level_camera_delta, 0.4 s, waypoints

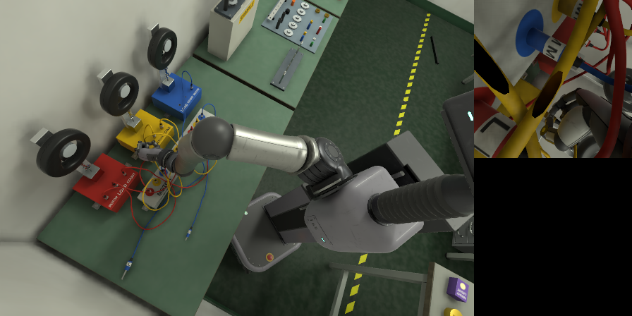R -202 793 349, -35 39 85, -93 -4 -36, 0, tips 15 29 90, 16 46 92, 6 37 54, -9 36 48. Base. Camera 891, 16 92 36, 99 -17 0

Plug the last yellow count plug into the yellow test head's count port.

R500509500495500499499t501509496i501492496m500500501r500499501 B500500500
